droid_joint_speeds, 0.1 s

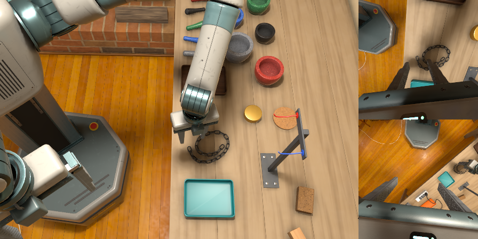R joints 128 13 -93 86 -53 97 -105, 523 13 1290, 0 0 -100, 0 100 0, 128. L joints -50 123 20 125 88 -51 33, 450 398 883, -1 0 -100, 39 92 0, 57. Torso joints 712. Camera 724 117 1862, -32 27 -91, 61 79 1

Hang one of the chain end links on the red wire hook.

[0.00, 0.00, 0.00, 0.00, 0.00, 0.00, 0.00, 0.00, 0.00, 0.00, 0.00, 0.00, 0.00, 0.00, 0.00, 0.56, 0.000]
